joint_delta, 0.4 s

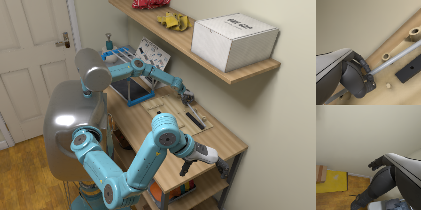R joints 118 64 -44 76 67 -115 9, 439 -514 512, 9 -1 -100, 98 -17 9, 96, tips 15 -12 123, 21 106 124, 4 106 125. L joints 96 37 -118 56 72 -40 59, 677 388 52, 0 0 -100, -93 -37 0, 1, tips 18 -34 107, 20 -56 109, 6 -45 63. Torso joints 313. Base. Camera 215 -935 1122, 14 77 -62, 99 -16 4

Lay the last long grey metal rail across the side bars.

R497502501502501501501500 L628580497636514406498499t500491495i501508495m500500500 T501
